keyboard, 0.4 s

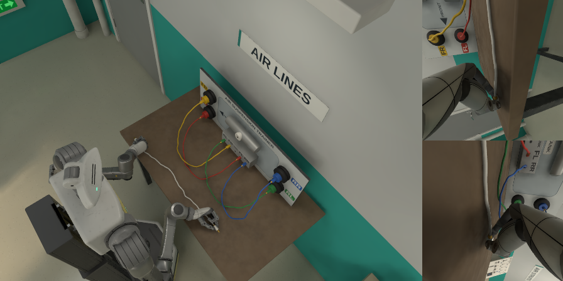R 45 1695 468, 60 54 -59, 70 0 71, 1, tips 17 37 133, 17 61 136, 7 47 77, -11 44 68. L -403 1696 961, -39 53 75, -89 -1 -46, 3, tips 16 -35 135, 17 -60 137, 7 -47 79, -11 -43 71. Base. Camera 2493, 1 87 50, 100 -1 0

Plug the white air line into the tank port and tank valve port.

R> a3 r22 w4 x1 thumb -4 -20 15 index -6 17 20 middle 0 0 -3 ring 0 1 -4 L> d3 r22 s4 x3 thumb -1 4 3 index -1 -4 4 middle 0 0 -4 ring 0 0 -2
